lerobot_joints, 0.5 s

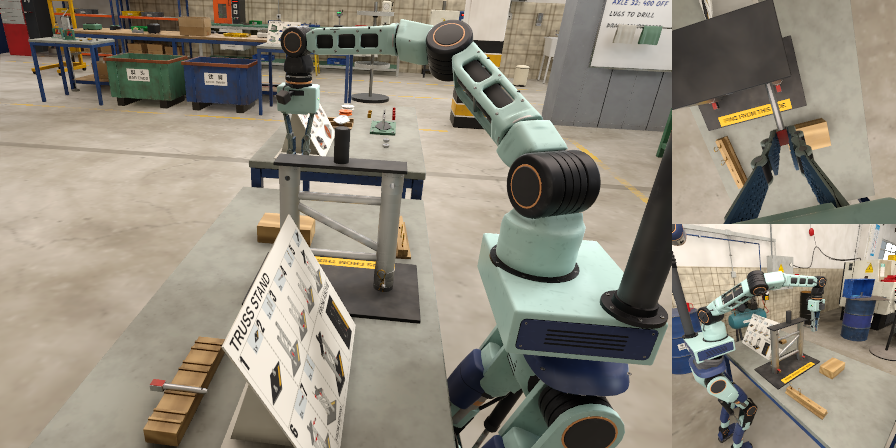R joints 66 58 62 60 -49 86 -105, 518 -392 296, 0 0 -100, 100 -1 0, 14. Torso joints 391. Base. Camera 322 783 671, 7 -90 -42, -99 -10 4
{"j1.pos": 65.6, "j2.pos": 58.4, "j3.pos": 62.3, "j4.pos": 59.6, "j5.pos": -49.0, "j6.pos": 85.8, "j7.pos": -104.8, "grip.pos": 10, "t1.pos": 390.6, "forward.pos": 0.0, "left.pos": 0.0, "turn_left.pos": 0.0}

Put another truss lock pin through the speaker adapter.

{"j1.pos": 67.3, "j2.pos": 55.5, "j3.pos": 64.6, "j4.pos": 68.6, "j5.pos": -48.0, "j6.pos": 82.9, "j7.pos": -98.6, "grip.pos": 0, "t1.pos": 391.3, "forward.pos": 0.0, "left.pos": -0.1, "turn_left.pos": 0.0}
